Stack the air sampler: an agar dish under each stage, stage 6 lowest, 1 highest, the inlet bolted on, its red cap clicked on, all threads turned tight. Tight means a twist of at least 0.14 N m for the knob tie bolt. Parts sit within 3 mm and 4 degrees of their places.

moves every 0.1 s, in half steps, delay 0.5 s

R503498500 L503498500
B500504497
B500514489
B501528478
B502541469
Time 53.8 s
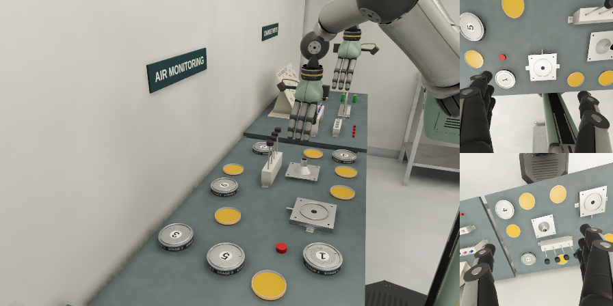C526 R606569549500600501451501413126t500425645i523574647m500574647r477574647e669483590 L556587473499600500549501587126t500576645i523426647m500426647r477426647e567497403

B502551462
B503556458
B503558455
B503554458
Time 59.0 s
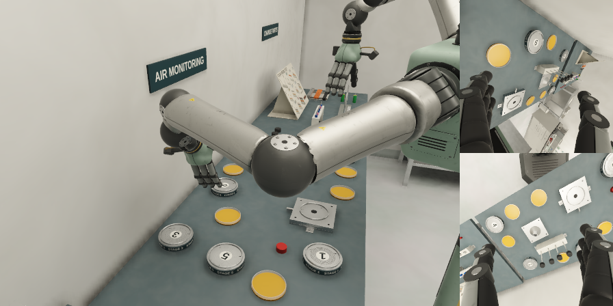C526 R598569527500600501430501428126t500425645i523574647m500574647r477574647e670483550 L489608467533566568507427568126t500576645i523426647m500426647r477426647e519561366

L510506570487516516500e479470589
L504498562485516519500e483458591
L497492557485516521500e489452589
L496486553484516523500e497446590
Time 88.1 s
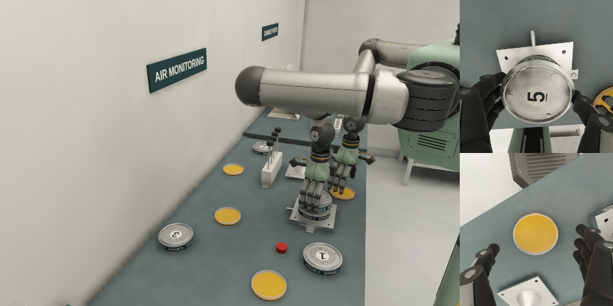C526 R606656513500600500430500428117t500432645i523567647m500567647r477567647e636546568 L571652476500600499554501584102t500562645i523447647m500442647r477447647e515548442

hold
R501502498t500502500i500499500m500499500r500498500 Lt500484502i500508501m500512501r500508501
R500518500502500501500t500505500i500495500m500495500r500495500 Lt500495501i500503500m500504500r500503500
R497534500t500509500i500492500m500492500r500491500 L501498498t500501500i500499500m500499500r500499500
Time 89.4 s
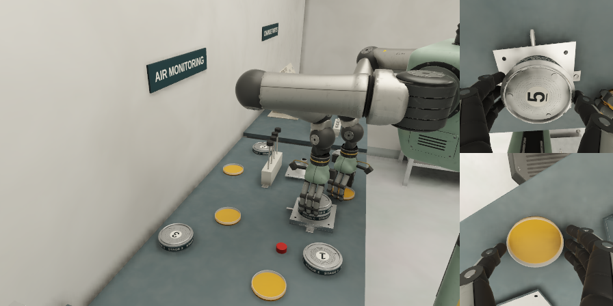C526 R606665513500600500430500428088t500445645i523550647m500550647r477550647e635553567 L571653477500600499554501584107t500565645i523445647m500440646r477445647e515549442

Rt500515501i500503500m500493500r500501500 L455472505t500499500r500499500
Rt500512501i500498500m500495500 L427482505e480476442
R498496499t500513500i500493500m500491500r500493500 L405488506e479476434
R498482496501500498500m500489500r500492500 L397494504
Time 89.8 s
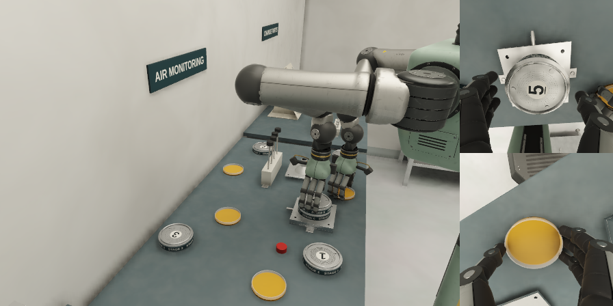C526 R606666513500600500430500428091t500441645i523541647m500550647r477541647e635553567 L571646476500600499554501584126t500573645i523431647m500429646r477431647e515545441

R495466493 L397500504
R487448484i500494499e482462493 L395512500502500501500
R476432473e470452483 L394518497
R460426457e457450473 L398524492
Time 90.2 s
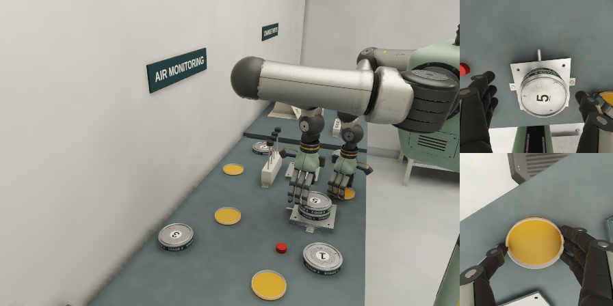C526 R606665513500600500430500428085t500446645i523544647m500549647r477544647e635553567 L556642478500600499554501584123t500572644i523430647m500430646r477430647e511539430

R449428446e445452460 L396528488502500501500
R439442438 L398528489
R430456433 L400524493
R426476430 L410522497
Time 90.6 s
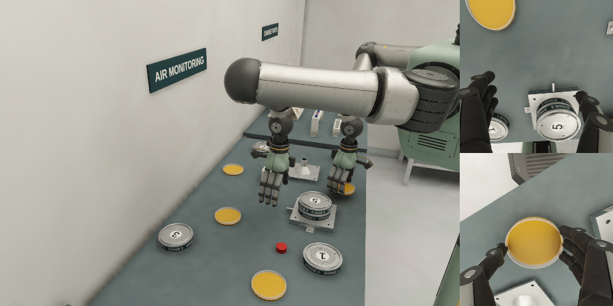C526 R603655510500600501430501428084t500445645i523542647m500548647r477543647e631546565 L534644479500600499554501584123t500572644i523430647m500430646r477430647e509540418

R427492428 L424520498502500501500
R436500433e443506433 L447516498
R445504438e452506438 L464512499
R460506454 L483506499
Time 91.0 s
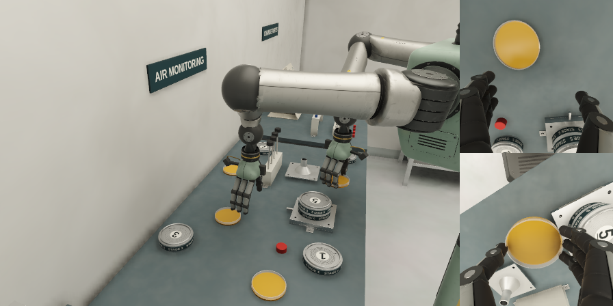C526 R589642497501600501430501428084t500445645i523542647m500548647r477543647e618538555 L511651477500600499554500584123t500572644i523430647m500430646r477430647e508542413

R476504470
R490502487
R498500496499498502500
hold
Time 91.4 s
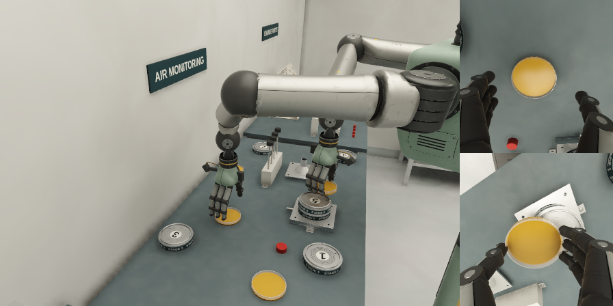C526 R575642484501600501430501428084t500445645i523542647m500548647r477543647e607539543 L498655477501600500554500584123t500572644i523430647m500430646r477430647e508544413

hold
hold
hold
R504498501 L504496501
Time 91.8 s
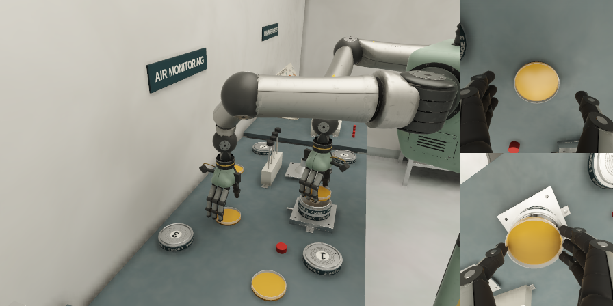C526 R570643478501600501431501428084t500445645i523542647m500548647r477543647e602540535 L497655477500600500554500584123t500572644i523430647m500430646r477430647e508545414

R506498502
hold
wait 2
R498508496
R495518496500500503500
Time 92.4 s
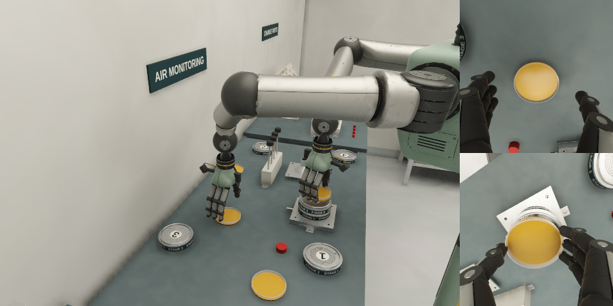C526 R570643478500600501431501428084t500445645i523542647m500548647r477543647e602540536 L497655477500600500554500584123t500572644i523430647m500430646r477430647e508545414

R497520497
R501516498
R503512500
R503508500
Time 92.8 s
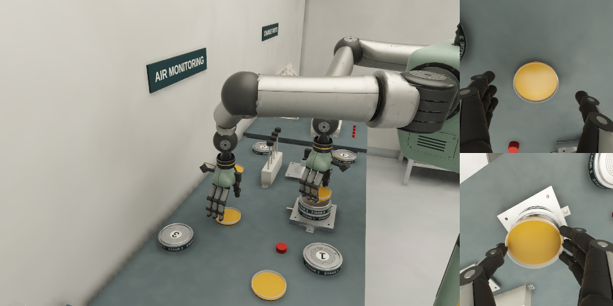C526 R570644478500600501431501428084t500445645i523542647m500548647r477543647e602541536 L497655477500600500554500584123t500572644i523430647m500430646r477430647e508545414

R503506500
R504504498
hold
hold
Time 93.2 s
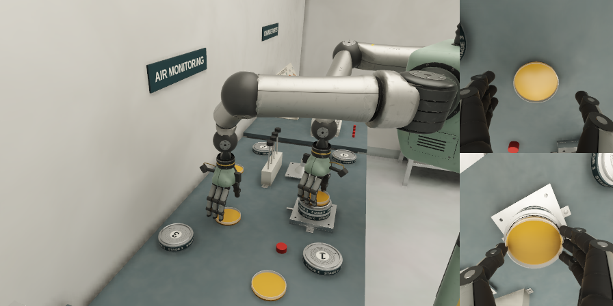C526 R569648478499600501431500428084t500445645i523542647m500548647r477543647e601544535 L497655477500600500554500584123t500572644i523430647m500430646r477430647e508545414

Rt500507501i500498500m500496500r500497500
Rt500500501i500500501m500500501r500500501
Rt500499500i500501500m500501500r500501500
Rr500501500
Rt500499500i500501500m500501500r500501500
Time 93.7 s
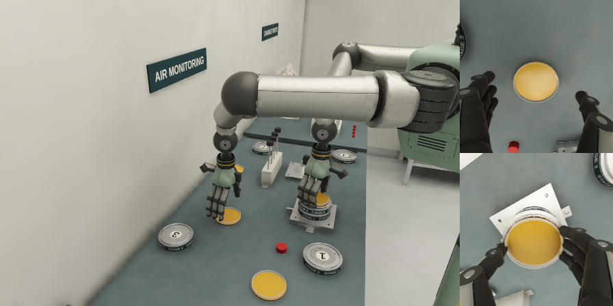C526 R569649478499600501431500428088t500443645i523543647m500549647r477544647e601544535 L497655477500600500554500584123t500572644i523430647m500430646r477430647e508545414

R503496500i500502500m500501500r500501500
R503490500t500496500i500505500m500505500r500505500
R503484500t500494500i500512500m500508500r500512500
R504476501t500493500i500515500m500511500r500514500
R505470504t500492500i500515500m500512500r500515500
R512468523t500490499i500513499m500512499r500513499
R525470546t500490500i500512499m500512499r500512499e528472538
R540474568i500512500m500509500r500511500
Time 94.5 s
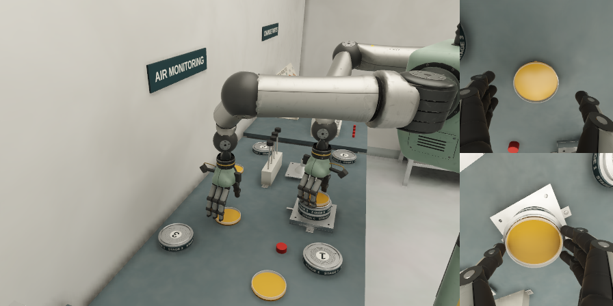C526 R569648478499600501431500428092t500441645i523546647m500551647r477546647e601544535 L497655477500600500554500584123t500572644i523430647m500430646r477430647e508545414

R550476584t500496501i500508501m500507500r500509500
R554482592t500497500i500505500r500505500
R556488597i500501500
R557494595e584486568
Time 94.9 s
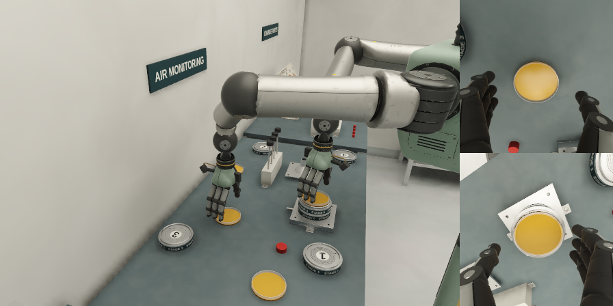C526 R572641482499600501431500428119t500430645i523565647m500567647r477565647e605539540 L497655477500600500554500584123t500572644i523430647m500430646r477430647e508545414

R557498595t500499500e587484560
R558504596
R558512593
R558516596
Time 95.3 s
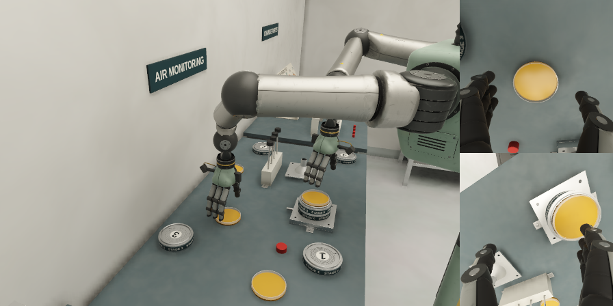C526 R583637502499600500431500428126t500426645i523574647m500574647r477574647e620535557 L497655478500600500554500584123t500572644i523430647m500430646r477430647e508545414

R558520596
R558524593e591508527
R557526592
R557524592502502501500
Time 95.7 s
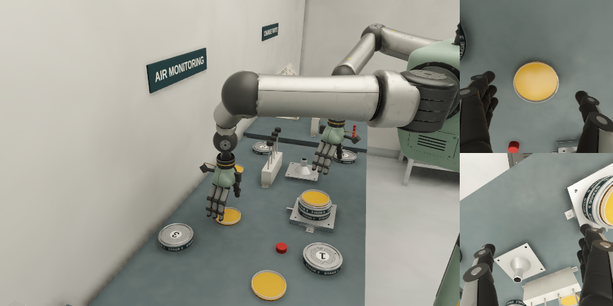C526 R595638522499600500431500428126t500424645i523574647m500574647r477574647e641533569 L497655477500600500554500584123t500572644i523430647m500430646r477430647e508545414

R557524592
R553518594
R554516595501500498500e577524500
R553514594e567522497
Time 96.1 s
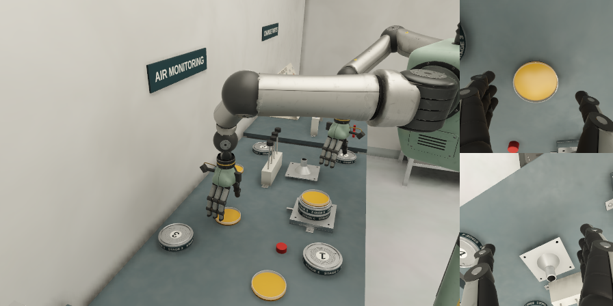C526 R607643543500600500431500428126t500424645i523574647m500574647r477574647e662535576 L497655478500600500554500584123t500572644i523430647m500430646r477430647e508544414

R551516593
R547516585e543520494
R542518572e535524495
R531514554
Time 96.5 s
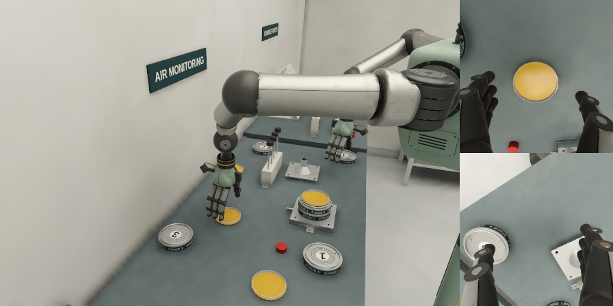C526 R618647561499600500430499428126t500424645i523574647m500574647r477574647e678538578 L497655478500600500554500584123t500572644i523430647m500430646r477430647e508544414

R522508536
R512504517
hold
hold
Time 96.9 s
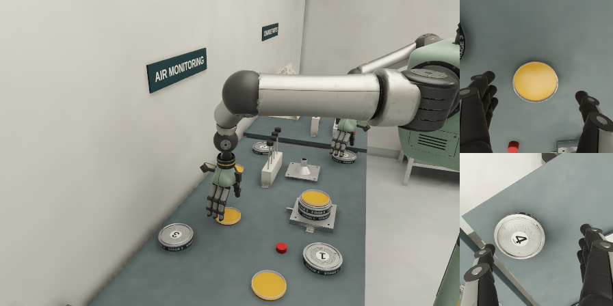C526 R629652582500600500430500428126t500424645i523574647m500574647r477574647e694544576 L497655478500600500554500584123t500572644i523430647m500430646r477430647e508545414

hold
hold
hold
R500498497
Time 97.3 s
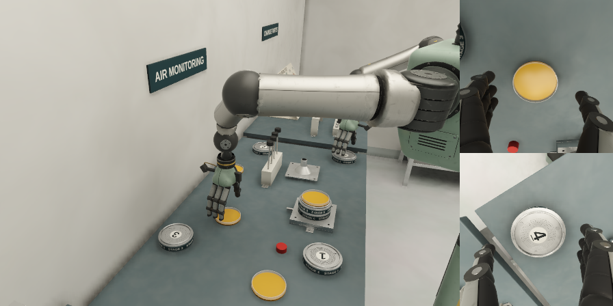C526 R632654588500600500430500428126t500424645i523574647m500574647r477574647e696545576 L497655478500600500554500584123t500572644i523430647m500430646r477430647e508545414

R498498496
L501498498
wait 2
R501518496t500503500i500496500m500496500r500496500
R499540494t500507500i500493500m500493500r500493500
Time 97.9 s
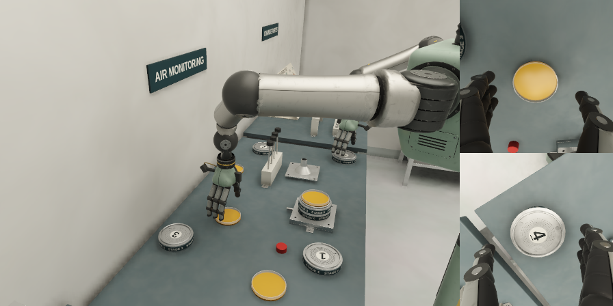C526 R632654587500600500430500428126t500424645i523574647m500574647r477574647e695545576 L497655478500600500554500584123t500572644i523430647m500430646r477430647e508545414

R501546496t500510500i500490500m500490500r500490500
R501538498t500511500i500490500m500490500r500490500
R501526498t500509500i500489500m500489500r500489500
R501514498t500507500i500489500m500489500r500490500
R501506498t500506500i500489500m500501500r500490500
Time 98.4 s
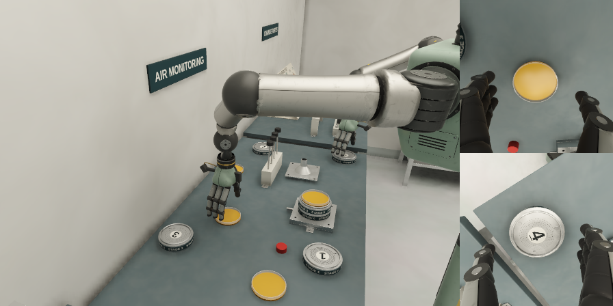C526 R632656587500600500430500428126t500426645i523572647m500572647r477572647e694547576 L497655478500600500554500584123t500572644i523430647m500430646r477430647e508545414

Rt500494500i500489500r500490500
Rt500497500i500501500m500499500r500501500
R501500498t500507501i500499500m500493500r500499500
Rt500520502i500498500m500488501r500498500
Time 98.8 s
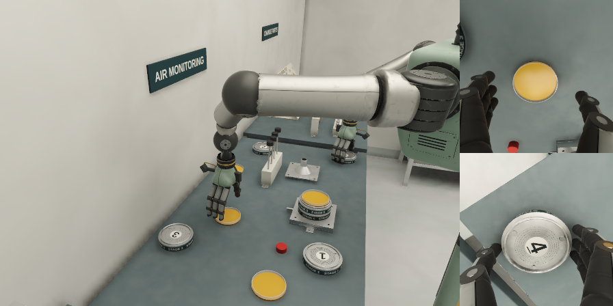C526 R632664587500600500430500428105t500437646i523559647m500560647r477559647e692550577 L497655478500600500554500584123t500572644i523430647m500430646r477430647e508545414

Rt500523502i500491500m500488501r500491500
Ri500489501m500488501r500490501
R501496496t500522501i500485500m500484501r500486500
R498486490
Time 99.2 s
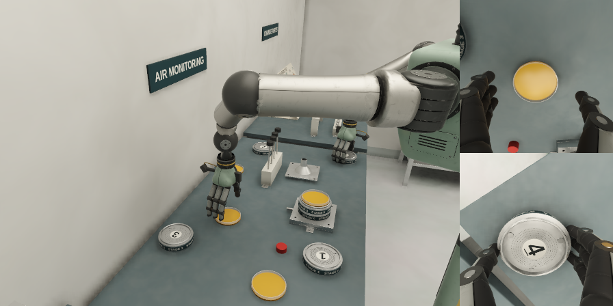C526 R632665587500600500430500428110t500433645i523552647m500561647r477553647e692550577 L497655478500600500554500584123t500572644i523430647m500430646r477430647e508545414

R491476480i500486500
R480472458i500487500
R471472438e472486506
R460468422
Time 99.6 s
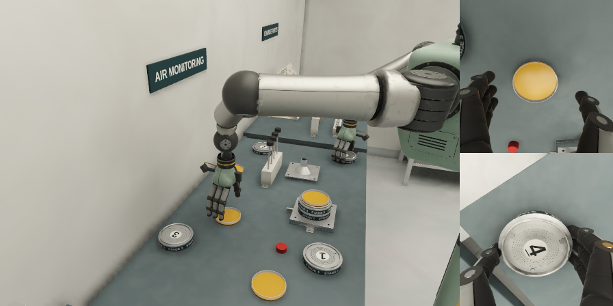C526 R632665587500600500430500428102t500438646i523553647m500558647r477554647e692550577 L497655478500600500554500584123t500572644i523430647m500430646r477430647e508545414

R455466412
R453468408498500499500
R453470408
R452472407e423492502 Le501500506
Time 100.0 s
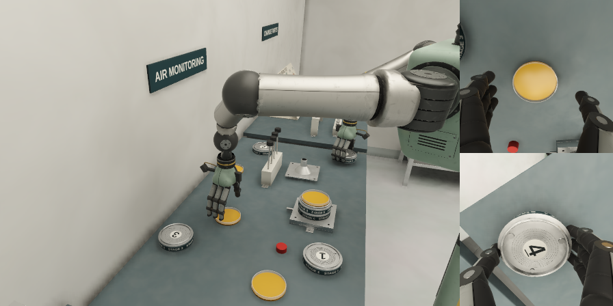C526 R630661582500600500430500428102t500438645i523552647m500557647r477553647e692549577 L497655478500600500554500584123t500572644i523430647m500430646r477430647e508545414

R452472407e416490496
R451472411e415490493
R449472407
R448472409
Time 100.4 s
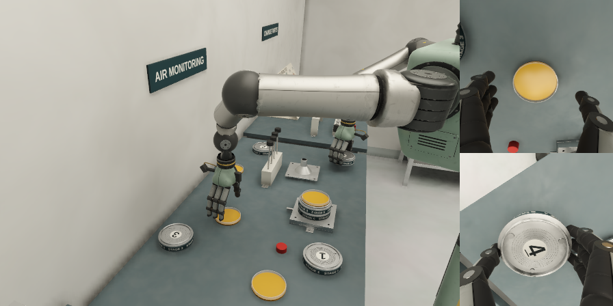C526 R619654562500600500430500428102t500438645i523552647m500557647r477553647e679546578 L497655478500600500554500584123t500572644i523430647m500430646r477430647e508545414

R447472413
R444472413e400486465
R443472415e397466458 Le502496507
R440472415e401466451
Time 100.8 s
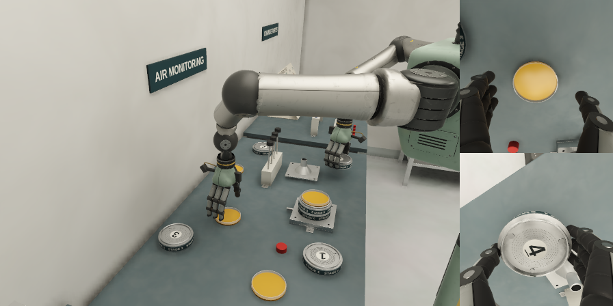C526 R608649543500600500430500428102t500438645i523552647m500557647r477553647e661544577 L497655478500600500554500584123t500572644i523430647m500430646r477430647e508545414

R440476415e406480444
R443486415498500499500e416498445
R443488415e419486437
R446492415e420480425
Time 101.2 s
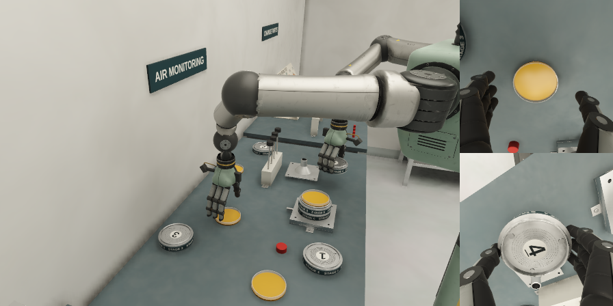C526 R596643524500600501430501428102t500438645i523552647m500557647r477553647e639541570 L497655478500600500554500584123t500572644i523430647m500430646r477430647e508545414

R448494414e430486428
R453498418e439504430
R463500429e453508441
R475500449
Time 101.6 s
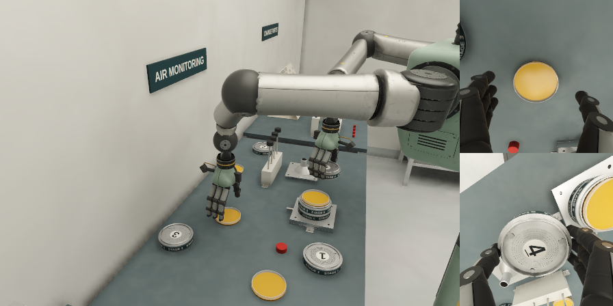C526 R582639505501600500430501428102t500438645i523552647m500557647r477553647e619537556 L497655477500600500554500584123t500572644i523430647m500430646r477430647e508544414

R486500466
R495498483
R501498496499500502500
hold
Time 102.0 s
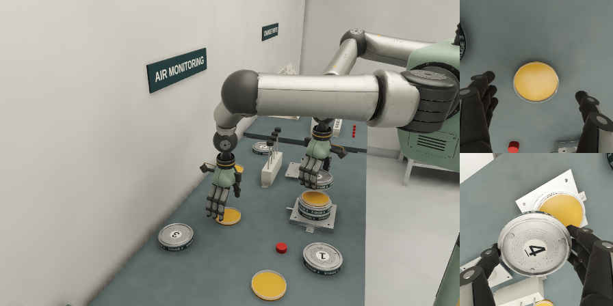C526 R570639487501600501430501428102t500438645i523552647m500557647r477553647e606536541 L497655477500600500554500584123t500572644i523430647m500430646r477430647e508544414

hold
hold
hold
R504498501
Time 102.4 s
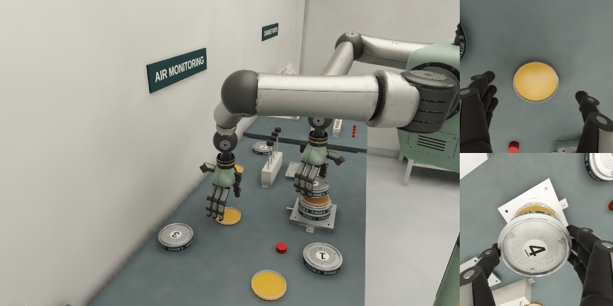C526 R567639481501600500430501429102t500438645i523552647m500557647r477553647e603537537 L497655477500600500554500584123t500572644i523430647m500430646r477430647e508544414

hold
R503498503
hold
hold
hold
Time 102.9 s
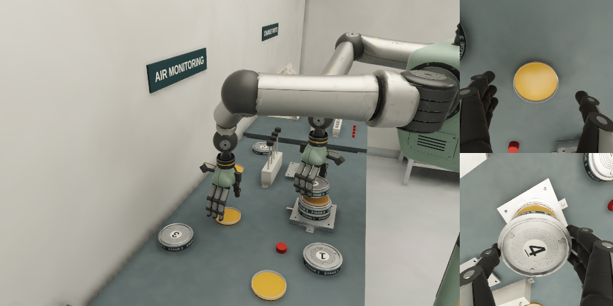C526 R567639481500600500430500428102t500438645i523552647m500557647r477553647e603537537 L497655477500600500554500584123t500572644i523430647m500430646r477430647e508544414

R513510487
R522522476
R516528480
R506526492
R503522500
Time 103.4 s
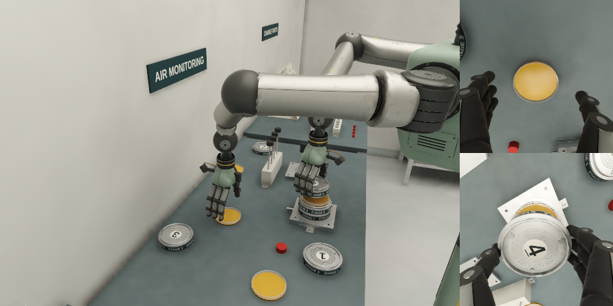C526 R567639481500600500430500428102t500438645i523552647m500557647r477553647e603537537 L497655477500600500554500584123t500572644i523430647m500430646r477430647e508544414

R504518501
R504512501
R503508500
R503504500
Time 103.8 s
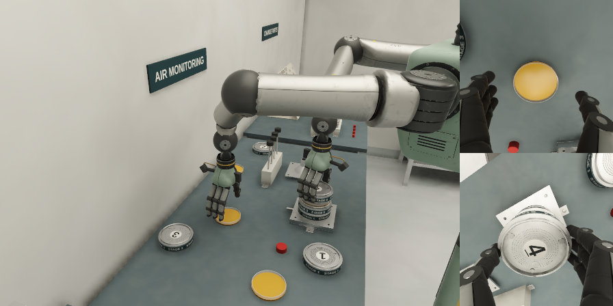C526 R570644478500600500430500428102t500438645i523552647m500557647r477553647e602541535 L497655477500600500554500584123t500572644i523430647m500430646r477430647e508544414

hold
hold
Rt500512501i500494500m500493500r500494500 L504516495499500502500t500496500i500503500m500504500r500504500
Rt500500501i500500501m500500501r500500501 L506534492t500492500i500507500m500508500r500507500
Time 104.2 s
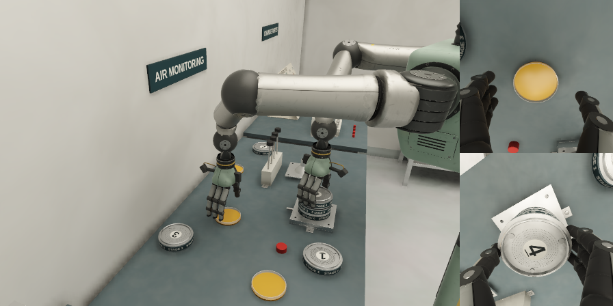C526 R570648478500600500430500428101t500438645i523552647m500557647r477553647e601544535 L497655477500600500554500584123t500572644i523430647m500430646r477430647e508544414

Rt500499500i500501500m500501500r500501500 L506538492t500489500i500510500m500510500r500510500
R503498500 L503532497t500489500i500511500m500511500r500511500
Rt500500501i500501500m500501500r500501500 L503522500500500503500t500492500i500511500m500511500r500511500
R503496500t500499500i500501500 L503514500t500494500i500511500m500511500r500511500
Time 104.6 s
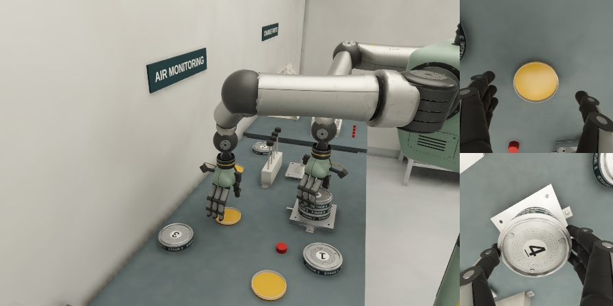C526 R570649478500600500430500428102t500437645i523552647m500557647r477553647e602544535 L497656477500600500554500584122t500571645i523430647m500431646r477431647e508545415

R503486500t500496500i500505500m500505500r500505500 Lt500495500i500511500m500512500r500511500
R503476500t500494499i500511500m500508500r500510500 L503500500t500494500i500511500m500512500r500512500
R503466500t500492500i500514500m500510500r500513500 Lt500493500i500512500m500512500r500512500
R503460505t500495500i500512500m500508500r500511500 Lt500504500i500512500m500499500r500511500
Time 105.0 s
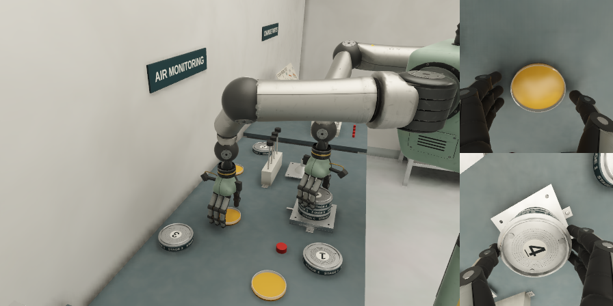C526 R570649478500600500430500428106t500435645i523554647m500559647r477555647e602544535 L498664476499600499554501584098t500559645i523443647m500444647r477443647e508549416

R508462525t500498500m500503500 Lt500499500i500499500m500501500r500499500
R512470548e528472538 Lt500493501i500497500m500503500r500498500
R515476577e544470556 Lt500486501i500497500m500505500r500498500
R519482598 Lt500488501i500502500r500503500
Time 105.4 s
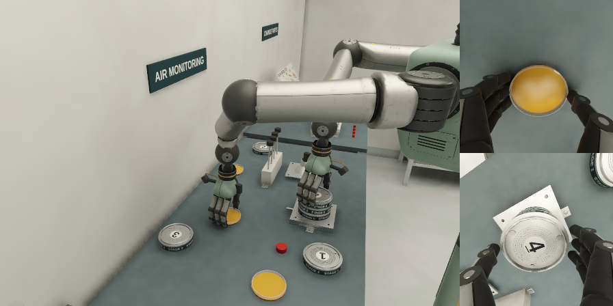C526 R570644478500600500430500428119t500430645i523564647m500567647r477563647e602541536 L498665476499600499554501584085t500556645i523456647m500453647r477457647e508549416

R520484609 Lt500486500i500507499m500511500r500509499
R520488609 L503496500t500488500m500512500
R520490609 L508486499
R518494608e565484547 L518470499i500505500
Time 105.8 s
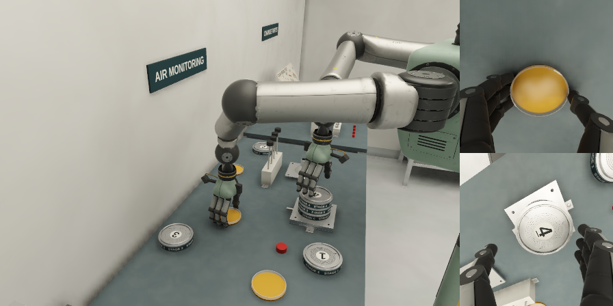C526 R572638487500600500430500428123t500428645i523570647m500570647r477570647e608535544 L498665476499600500554501584085t500556645i523456647m500452647r477456647e508549416

R517498609502500501500 L540458499t500487500r500507500
R517500612 L561452498
R517504609 L577446500498500499500
R515506612 L591444502
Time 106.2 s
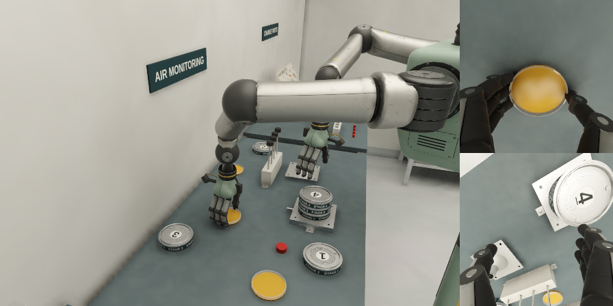C526 R576635511500600499430500428124t500428645i523570647m500570647r477570647e623532558 L498664476499600499554501584084t500555645i523458646m500453647r477458646e508549416

R514510609 L594446501
R513514608e531506515 L597448498
R511518607e522506510 L597448498
R508520607e517510508 L597452498500500497500
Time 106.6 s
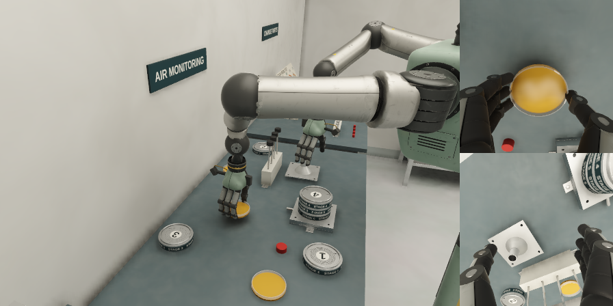C526 R579635535500600500430500428124t500428645i523570647m500570647r477570647e637530567 L510654476499600499554501584084t500555645i523458647m500453647r477458647e508544412

R508524607 L602458498
R510524606 L602466498e509478546
R510526606 L604476502
R510524606e493536502 L603486506
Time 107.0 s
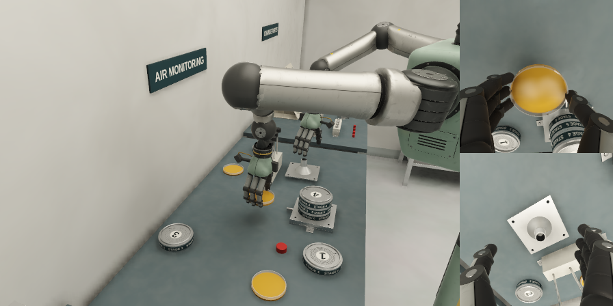C526 R581638559500600499430500428124t500428645i523570647m500570647r477570647e646531571 L530643475498600499554502584084t500555645i523458647m500453647r477458647e508539413

R509522610 L599496508
R510520608e472544493 L586504508
R509516597e466544488 L565506506e524496563
R511514581e463540485 L542504503e522480546
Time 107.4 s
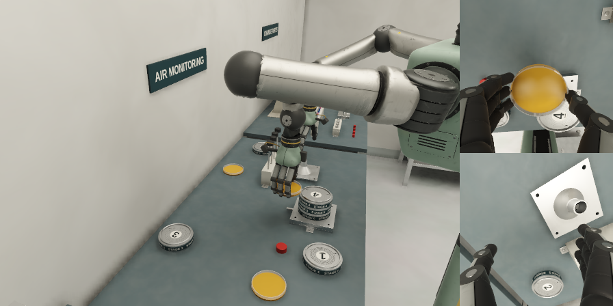C526 R583644583500600499430500428124t500428645i523570647m500570647r477570647e648535572 L551636475499600500554501584084t500555645i523458647m500453647r477458647e510535423

R509508562e463536483 L521502499e514484524
R506504541e465534482
R502500520e476524485
R502500504 L500498497
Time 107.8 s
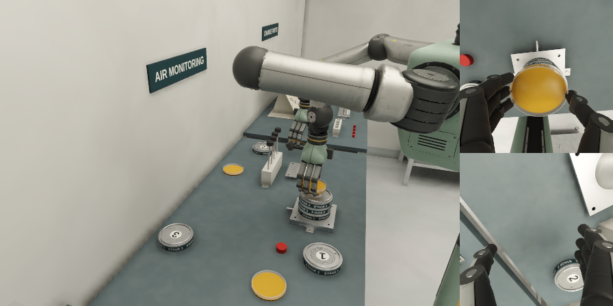C526 R585648606500600499430499428124t500428645i523570647m500570647r477570647e643544571 L569636477499600499554501584084t500555645i523458647m500453647r477458647e515535439

hold
hold
hold
R501496496
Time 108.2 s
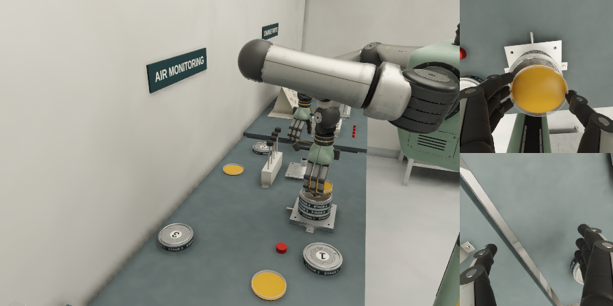C526 R586650616500600499430500428124t500428645i523570647m500570647r477570647e638550569 L572636477499600499554501584084t500555645i523458647m500453647r477458647e517532442

R501496493 L500500497
hold
L500498497
hold
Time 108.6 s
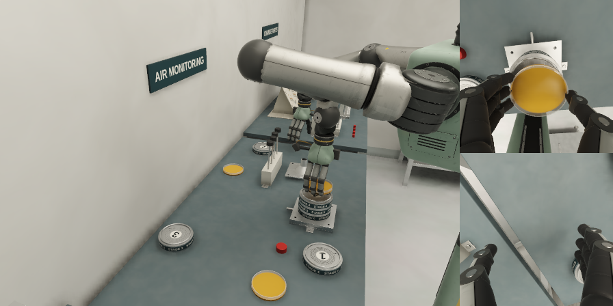C526 R586650617500600500430500428124t500428645i523570647m500570647r477570647e638550569 L572636477499600499554501584084t500555645i523458647m500453647r477458647e517532442

hold
L497510495499500502500
L493520492
L495520493
L498516496502500501500
